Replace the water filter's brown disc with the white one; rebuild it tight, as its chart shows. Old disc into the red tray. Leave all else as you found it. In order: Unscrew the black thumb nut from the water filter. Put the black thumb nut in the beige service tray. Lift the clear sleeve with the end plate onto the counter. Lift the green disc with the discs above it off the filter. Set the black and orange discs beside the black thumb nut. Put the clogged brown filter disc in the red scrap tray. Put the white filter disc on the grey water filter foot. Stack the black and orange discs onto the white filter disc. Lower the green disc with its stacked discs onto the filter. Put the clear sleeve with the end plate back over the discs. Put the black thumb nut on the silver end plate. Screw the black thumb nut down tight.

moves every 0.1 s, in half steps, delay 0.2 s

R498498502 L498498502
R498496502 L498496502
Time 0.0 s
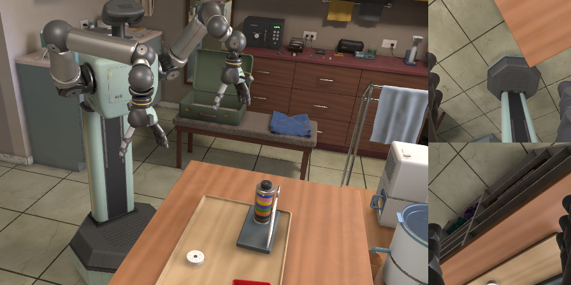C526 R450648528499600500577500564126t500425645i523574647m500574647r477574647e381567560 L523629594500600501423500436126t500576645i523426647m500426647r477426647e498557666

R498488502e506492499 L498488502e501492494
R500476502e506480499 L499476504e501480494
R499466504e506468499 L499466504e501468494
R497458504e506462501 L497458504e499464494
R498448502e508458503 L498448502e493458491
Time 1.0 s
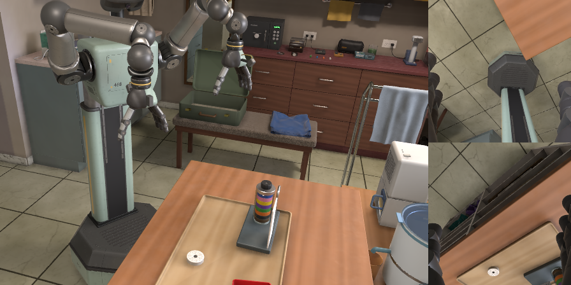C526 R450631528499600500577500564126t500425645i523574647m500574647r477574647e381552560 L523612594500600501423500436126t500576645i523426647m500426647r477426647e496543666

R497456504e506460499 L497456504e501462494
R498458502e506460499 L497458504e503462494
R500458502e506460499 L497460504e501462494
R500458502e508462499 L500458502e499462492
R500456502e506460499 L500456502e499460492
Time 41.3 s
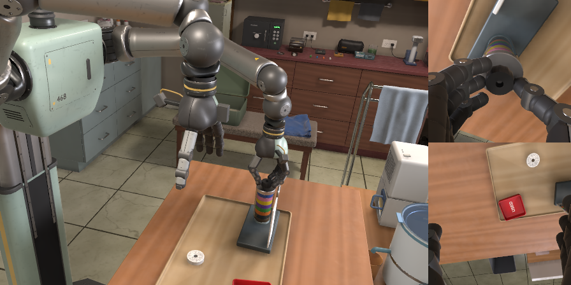C526 R496597417499600500535500594126t500425645i523574647m500574647r477574647e421515410 L547649493500600500401500487029t500524646i523483645m500477647r477481646e498561545

L496498501500604500500t500507500i500493501m500494500r500493500
L498498502500604500500t500505500i500493501m500497500
L498498502500606500500i500494501e492480487
L498498502500608500500m500501499r500497500
L496498501500606500500e495494491
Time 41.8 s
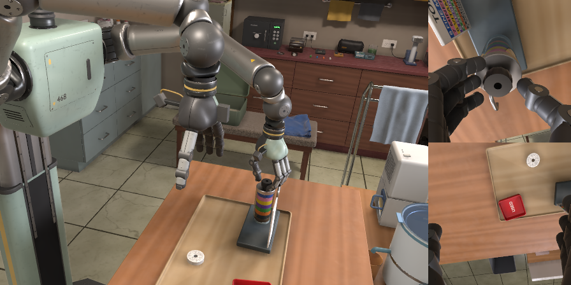C526 R497597417499600500535500594126t500425645i523574647m500574647r477574647e421515410 L547650493500600500438500578040t500529645i523475646m500472647r477474646e496555544

L496498501498606500500e499502494
L497498504500606500500i500499500e501510496
L497498504500608500500
L498500502500608500500e498504489
L498498502500608498500e499506492
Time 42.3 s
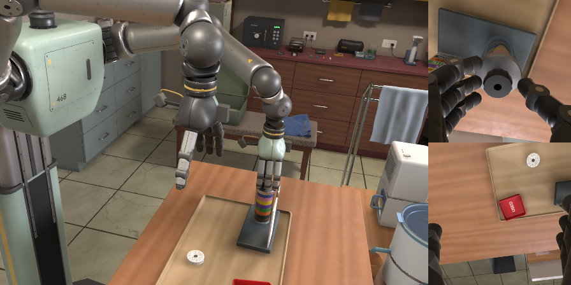C526 R497597417499600500535500594126t500425645i523574647m500574647r477574647e421516410 L547650493500600500533500595039t500529645i523473646m500473646r477472646e496553544

L496498501500606498500e501510494
L496498501500606500500e501512494
L497498504500606500500
L497500504500604500500e498502489
L496498501500606500500e500510490
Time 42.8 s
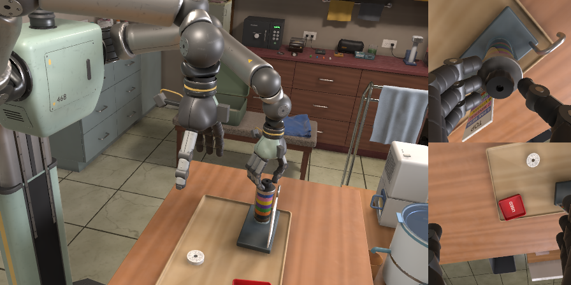C526 R497597417499600500535500594126t500425645i523574647m500574647r477574647e421516410 L547650493500600500598500522039t500529645i523473646m500473646r477472646e496553544

L496498501500608500500e500508490
L498498502500608498500e499504492
L498498502500608498500e500506490
L498498502500606500500e499508492
L498498502500604500500e499506494
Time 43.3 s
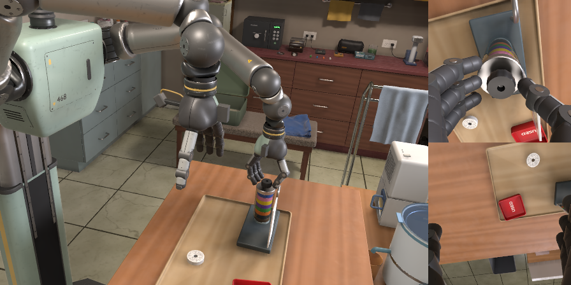C526 R497597417499600500535500594126t500425645i523574647m500574647r477574647e421515410 L547650493500600500577500436039t500529645i523473646m500473646r477472646e496553544

L496500501500606500500e499506492
L498498502500606500500e499508492
L498498502500608500500e499508492
L498498502500608500500
L498498502500608498500
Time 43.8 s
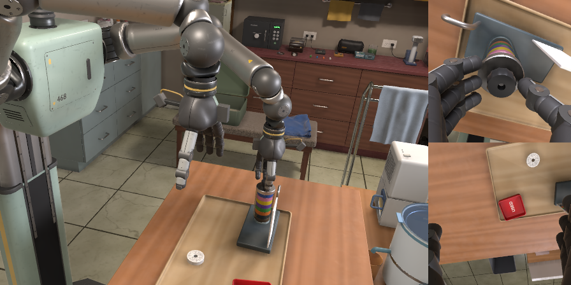C526 R497597417499600500535500594126t500425645i523574647m500574647r477574647e421515410 L547650493500600500489500401039t500529645i523473646m500473646r477472646e496553543

L496498501500604498500
L496496501500588500500
L498498502500568500500
L498498502498536500500
L497498504500512500500
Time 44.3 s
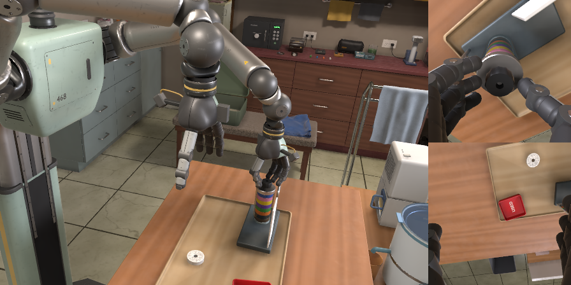C526 R496597417499600500535500594126t500425645i523574647m500574647r477574647e421515410 L547650493500600500411500454039t500529645i523473646m500473646r477472646e494548541

L497498504500502500500
hold
Lt500497499i500501500m500501500r500501500
Lt500494499i500504500m500504500r500504500
L498500500
Lt500495500i500504500m500504500r500504500
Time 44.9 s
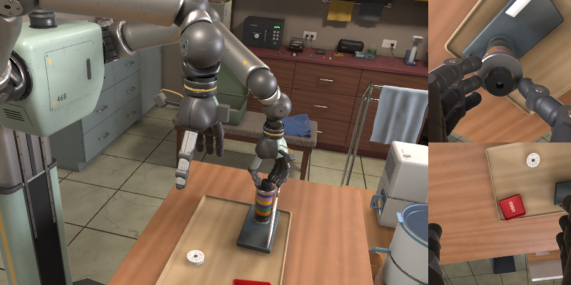C526 R497597417499600500535500594126t500425645i523574647m500574647r477574647e421515410 L547650493500600500409500459037t500528645i523473646m500473646r477473646e494547542

L498500502500496500500t500496500i500504500m500504500r500504500
L497498504500476500500i500504500m500504500r500504500e504518499
L497498504500450500500t500495499i500502500m500502500r500501500
L497500504500424500500t500484494i500506498m500508498r500506498
L497500504500402500500t500475488i500511496m500513495r500511496
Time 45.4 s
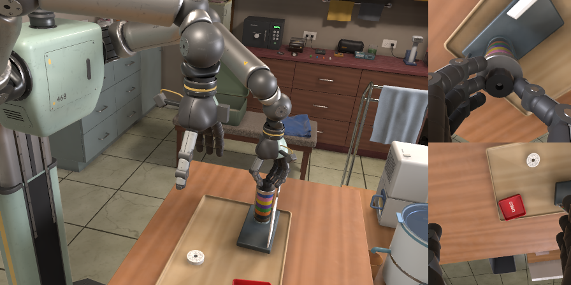C526 R496597417499600500535500594126t500425645i523574647m500574647r477574647e421515410 L547650492500600500412500452028t500523645i523479646m500477647r477478646e494549542

L497500504500394500500t500478490i500509497m500512496r500509497
L499498506500392500500t500481493m500514496r500506499
L500498510500394500500t500485494i500501500r500501500
L498498512500394500500t500488496i500499501m500512497r500498501
L496498512500394500500t500490497i500497502m500510498r500497502
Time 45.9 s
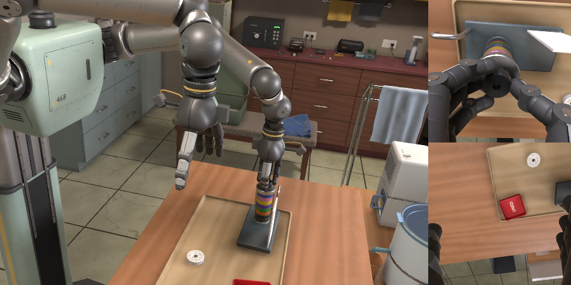C526 R496597417499600500535500594126t500425645i523574647m500574647r477574647e421516410 L547650491500600500491500400025t500519644i523488643m500476647r477489643e497556544

L496498510500394500500t500492497i500496501m500508498r500496501e501516492
L496498510500394502500t500493497i500496501r500496501e498502489
L494500509500394502500t500494498i500496501m500506499r500496501e498500489
L494500509502394500500e498502489
L495500507502394500500t500490497i500500501m500506498r500499500e499508494
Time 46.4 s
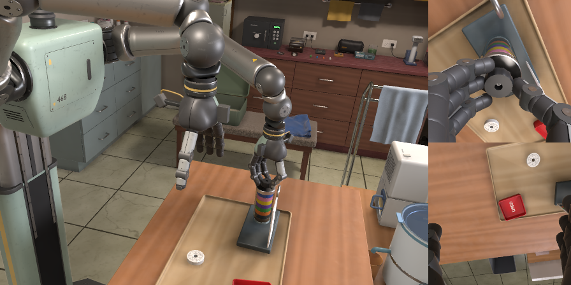C526 R497597417499600500535500594126t500425645i523574647m500574647r477574647e421515410 L548650492500600500572500431026t500522645i523485645m500478646r477485645e497558545

L495500507500394500500t500488496i500502500m500507498r500501500e500508490
L495500507500392500500e499504494
L495500507500392500500i500501499e498502488
L493500507500396502500t500490497e498504488
L491498505500394502500t500492498i500499500e499508492
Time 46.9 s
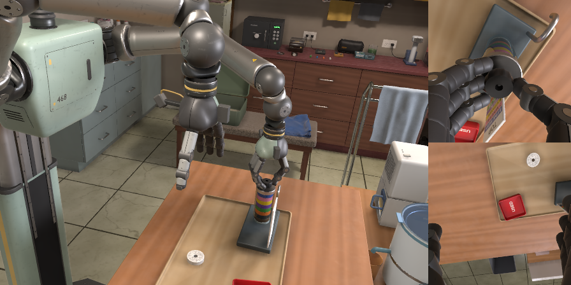C526 R497597417499600500535500594126t500425645i523574647m500574647r477574647e421515410 L548650492500600500597500524026t500522645i523484646m500478647r477483645e497558545

L491500505500396500500t500493498r500499500e500508490
L493500505500394500500e500508490
L493498503500394500500t500494498i500499500m500507498e498504488
L493500503500392502500r500499500e498502489
L493500503500396502500i500499500m500508498e498502489
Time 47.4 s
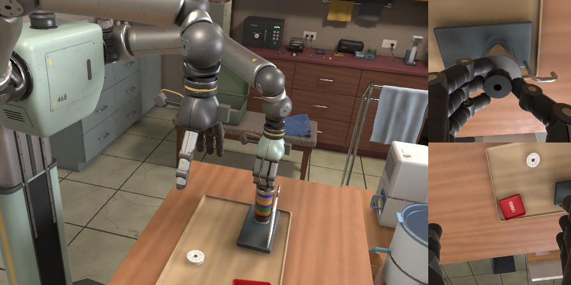C526 R497597417499600500535500594126t500425645i523574647m500574647r477574647e421515410 L548650492500600500533500594026t500521644i523484645m500477647r477483645e497558545

L494500501500396500500e498504488
L494500501500394500500m500509497
L496498501500394500500t500494498r500501500e500510490
L496498501500394500500t500493498i500501500m500510498e498502488
L496498501500394500500t500492498m500510498
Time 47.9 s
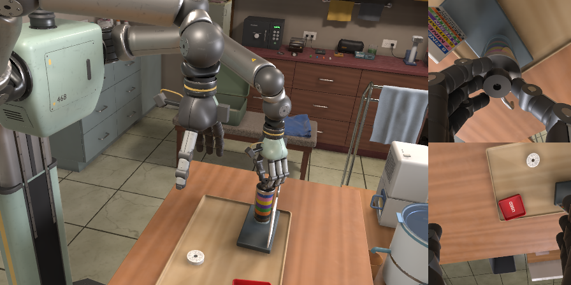C526 R496597417499600500535500594126t500425645i523574647m500574647r477574647e421516410 L547650493500600500438500578026t500520644i523483645m500476647r477482645e497559545

L498498502500396500500r500501500
L497500504500414500500i500501500
L497500504500432500500t500493498m500508498e500514490
L499496504500460500500t500494498i500499500r500499500
L499490504t500496499m500507499e496492487
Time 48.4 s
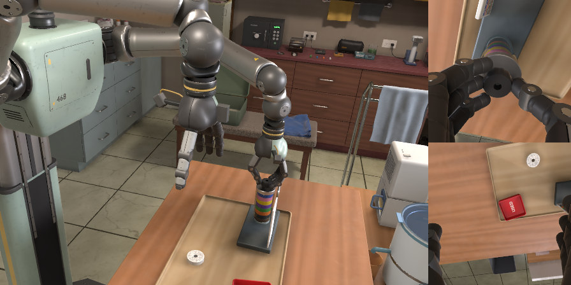C526 R496597417499600500535500594126t500425645i523574647m500574647r477574647e421515410 L547650492500600500400500496026t500520645i523484645m500477647r477483645e498562545

Lt500496499i500498501r500498501
Lt500496499m500507498
Lt500496499m500506498
Lt500497499i500499500m500505498r500499500
Lt500498499m500503499
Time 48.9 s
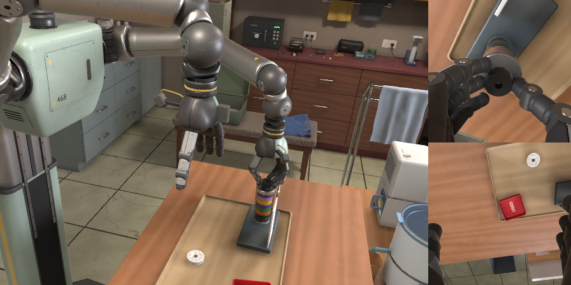C526 R497597417499600500535500594126t500425645i523574647m500574647r477574647e421516410 L547649492500600500402500478027t500522645i523482646m500477647r477482646e498561545

L497498504t500499500m500501500
L495502503500504500500t500499500m500499500
L495502503500524500500t500500499
L495500503500550500500i500499500m500499500r500499500
L498500502500578500500t500501500i500498500m500498500r500498500
L498500500500598500500t500503500i500496500m500496500r500496500
L496498501500606500500t500507500i500493500m500493500r500493500e492476487
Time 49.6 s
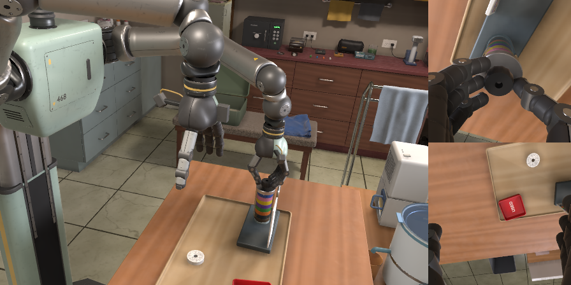C526 R496597417499600500535500594126t500425645i523574647m500574647r477574647e421515410 L547649493500600500400500497029t500523645i523481646m500476647r477481646e498560545

L496496501500606500500t500506500i500493501m500496500
L496498501500606500500m500499500
L496500501498606500500m500502499r500498500
L498498502498606500500e499500494
L497498504500606500500
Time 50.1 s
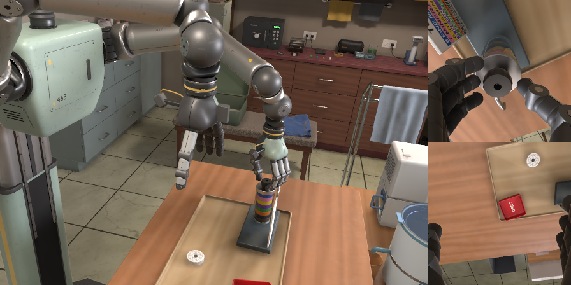C526 R496597417499600500535500594126t500425645i523574647m500574647r477574647e421516410 L547650493500600501441500580041t500529645i523474647m500471647r477474646e496554544

L497500504500604500500e500510490
L498498502500608498500e501512492
L498498502500606498500e501510494
L496498501500606500500e500508490
L496500501500606500500
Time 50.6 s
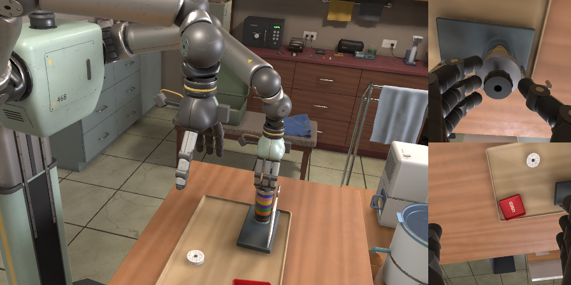C526 R497597417499600500535500594126t500425645i523574647m500574647r477574647e421516410 L547650493500600500536500593039t500530645i523473647m500473646r477473646e496553544

L498498502500606500500e498502489
L498498502500606500500e500510490
L498498502500606500500e499510492
L496498501500604498500e499506492
L496498501500608498500e499504492
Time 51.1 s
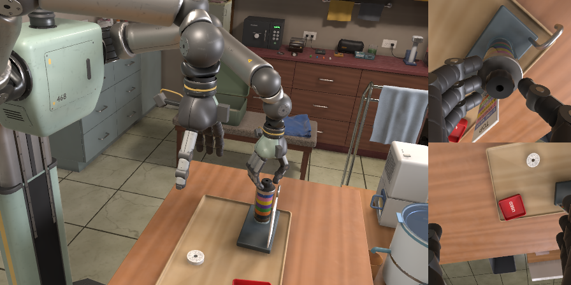C526 R496597417499600500535500594126t500425645i523574647m500574647r477574647e421515410 L547649492500600500598500519039t500530645i523473647m500473646r477473646e496553544

L497498504500606500500e499506494
L497498504500604500500e499506492
L498500502500608500500e499508494
L498498502500608498500
L496498501500606498500e499504492
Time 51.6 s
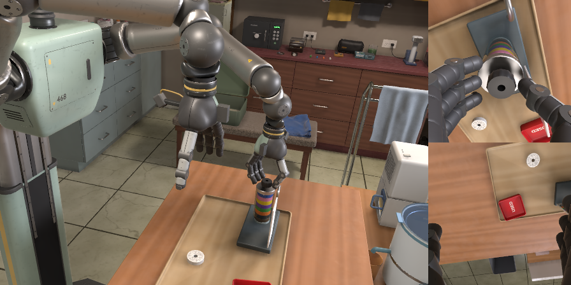C526 R496597417499600500535500594126t500425645i523574647m500574647r477574647e421515410 L547649493500600500570500429039t500530645i523473647m500473646r477473646e496553544

L496496501500606500500e501512494
L497500504500606500500e501512494
L498500502500604500500
L498498502500604500500
L498496502500604500500
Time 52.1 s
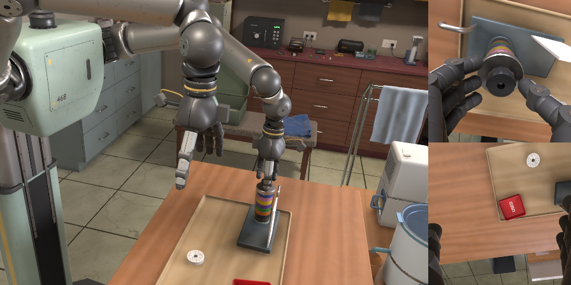C526 R496597417499600500535500594126t500425645i523574647m500574647r477574647e421516410 L547649493500600500476500403039t500530645i523473647m500473646r477473646e496553544

L498496502500588498500
L496498501500568498500
L498498502500538500500
hold
L498498502498502500500
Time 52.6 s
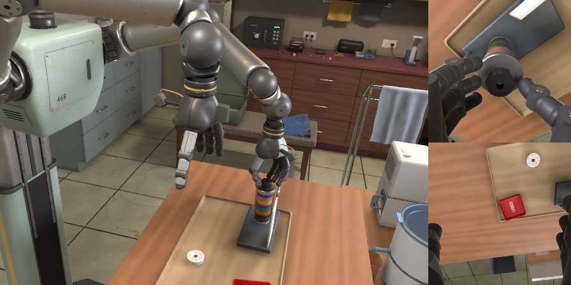C526 R496597417499600500535500594126t500425645i523574647m500574647r477574647e421516410 L547649493500600500411500454039t500530645i523473647m500473646r477473646e494548542

hold
L498498502
Lt500497499i500502499m500501500r500501500
L498500502t500494500i500506500m500505501r500504501
Li500505500m500505500
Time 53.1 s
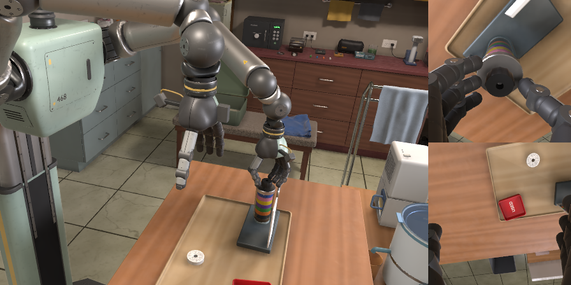C526 R497597417499600500535500594126t500425645i523574647m500574647r477574647e421516410 L547649493500600500408500460039t500530645i523473647m500473646r477473646e494547542

L497500504t500495500i500505500m500505500r500504500
L497500504500496500500t500499500i500501500m500501500r500501500
L498498502500476500500t500491497i500504499m500505499r500505499
L496498501500450500500t500482493i500509497m500510497r500509497
L497498504500422500500t500485495i500507498m500509498r500508498
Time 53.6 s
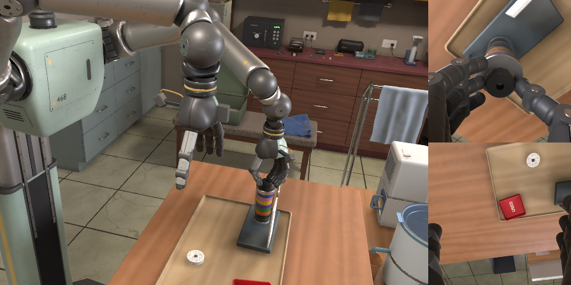C526 R496597417499600500535500594126t500425645i523574647m500574647r477574647e421516410 L547650493500600500412500453029t500524645i523479646m500477647r477478647e494548542

L499498504500402500500t500488496r500504499
L501498506500394500500m500510497
L499498506500394500500t500487496i500502500m500512497r500502500
L499498508500392500500
L499498508500392502500
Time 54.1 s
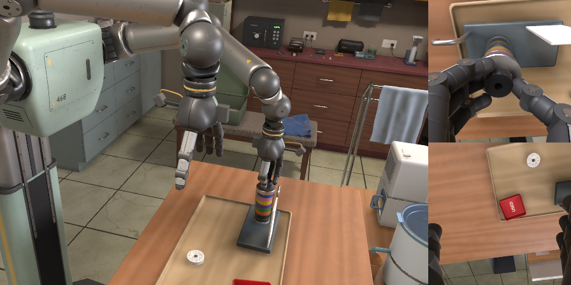C526 R496597417499600500535500594126t500425645i523574647m500574647r477574647e421516410 L547650492500600500469500405026t500521644i523486644m500477647r477485645e496553544

L499498508500392502500t500490497i500499500m500509498r500499500
L498500510502392500500t500493498i500498501m500508498r500498501e501520492
L496500510502394500500t500495499i500497501m500507498r500497501e499506494
L496500510500392500500t500496499i500497501m500506498r500497501e499502492
L496500510500394500500t500496499i500497501m500505499r500497501e499504492
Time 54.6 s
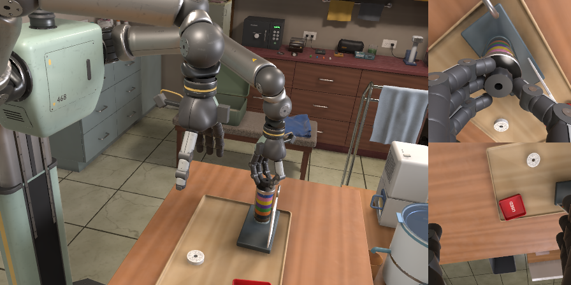C526 R497597417499600500535500594126t500425645i523574647m500574647r477574647e421515410 L547650492500600500571500430027t500522645i523486645m500478647r477485645e497558545

L497500508500394500500t500496499m500504499e499508492
L495500507500392500500e500508490
L495500507500392502500t500495498e499506492
L495500507500394502500m500505499e498502488
L495500505502392500500e498506489
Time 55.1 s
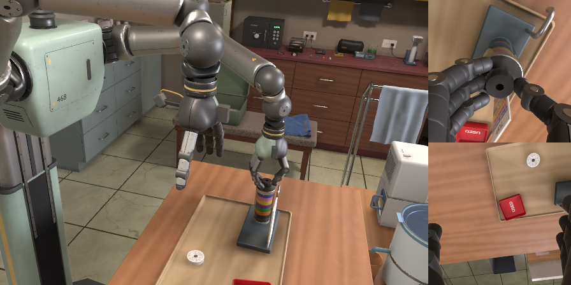C526 R497597417499600500535500594126t500425645i523574647m500574647r477574647e421515410 L548650492500600500597500522027t500523645i523483646m500478647r477482646e497558545

L495498505502394500500t500494499e498504489
L495500505500396500500i500501500m500507498
L495500505500394500500t500494499r500501500e499506492
L495500505500394502500m500507498e497500491
L495498503500392502500t500497499m500506498e498504489
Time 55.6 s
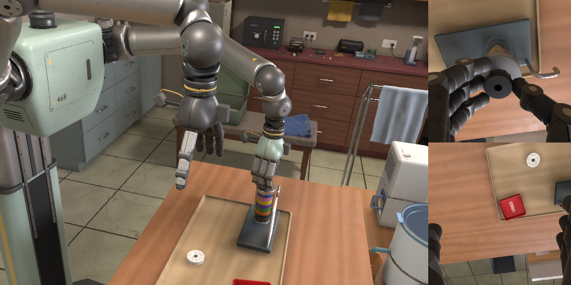C526 R497597417499600500535500594126t500425645i523574647m500574647r477574647e421515410 L548650492500600500543500590027t500522645i523483646m500477647r477482646e497559545

L496498501500394500500t500498499i500499500r500499500e498506488
L496498501500394500500t500499499e498502489
L495498503500394500500t500499500i500498500m500506499r500498500e499504492
L495498503500394500500e499506492
L497498504500394500500t500496499i500501500m500508498r500501500e498504488
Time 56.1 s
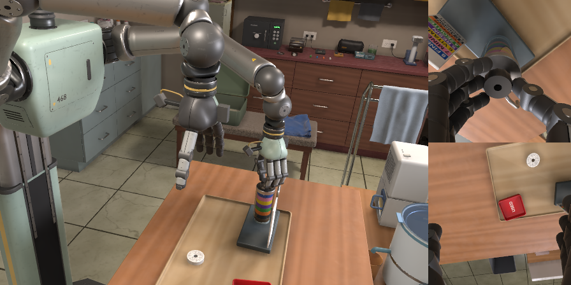C526 R497597417499600500535500594126t500425645i523574647m500574647r477574647e421516410 L547650492500600500446500584027t500522645i523483646m500477647r477482646e497558545

L497498504500392500500t500495499
L495498503500398500500
L497500506500410500500t500496499m500506499e501518492
L497500506500432500500t500498499i500499500r500499500
L497494504500462500500
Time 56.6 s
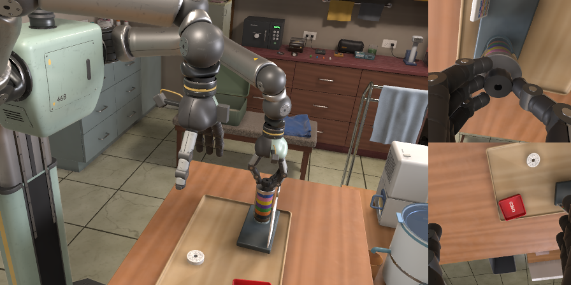C526 R496597417499600500535500594126t500425645i523574647m500574647r477574647e421516410 L547649492500600500400500503027t500522645i523484646m500477647r477483646e498560545

L497490506500488500500t500498499m500505498
Li500499500r500499500
Lm500505498
Lt500496499
hold
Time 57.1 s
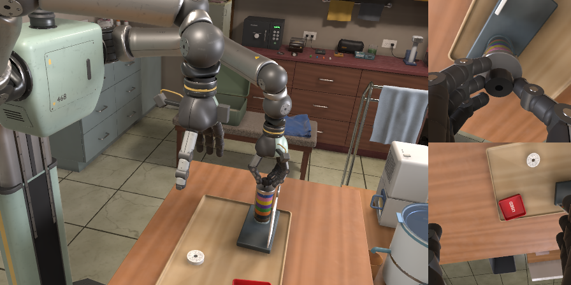C526 R497597417499600500535500594126t500425645i523574647m500574647r477574647e421515410 L547648493500600500402500479027t500523645i523482646m500478647r477481646e498561545

L496494501i500501500m500506499r500501500
L496482501
L495468503e493474491
L491454507500502500500e492464499
L482450511500506500500e496472510
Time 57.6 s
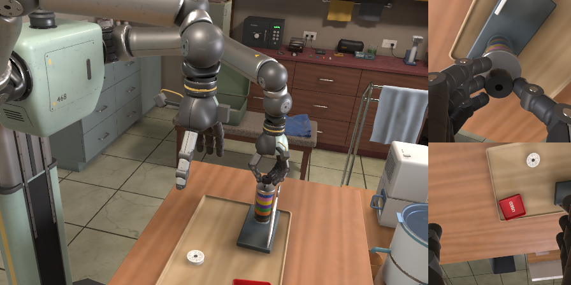C526 R497597417499600500535500594126t500425645i523574647m500574647r477574647e421515410 L547645493500600500402500479027t500523645i523483646m500478647r477482646e497558546

L466472521500514500500e505488535
L453502529500522500500e507494556
L441526539500528500500e510506566
L430540544500532500500e509514572
L426548543500532500500e506520566
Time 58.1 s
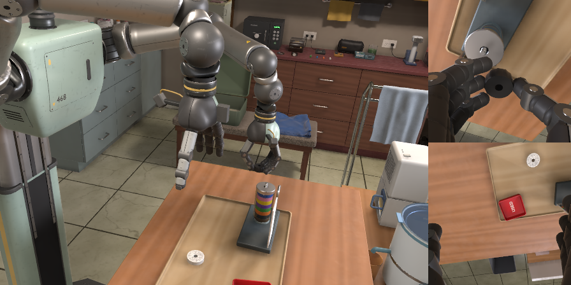C526 R496597417499600500535500594126t500425645i523574647m500574647r477574647e421516410 L539641497500600500400500492027t500523645i523483646m500478647r477482646e498553555

L428552543500532500500e503522557
L435564538500530502500e503530545
L451576529500524502500e504538527
L467590519500514500500e505546507
L482594511500508500500
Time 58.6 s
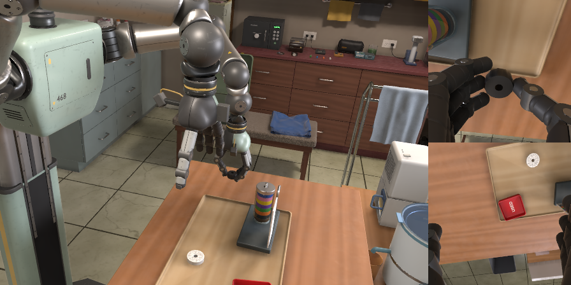C526 R496596418499600500535500594126t500425645i523574647m500574647r477574647e421515410 L521656508500600500402500521027t500523645i523483646m500478647r477482646e499558573

L491592507
L498582502
L498564500
L496544499
L498526502
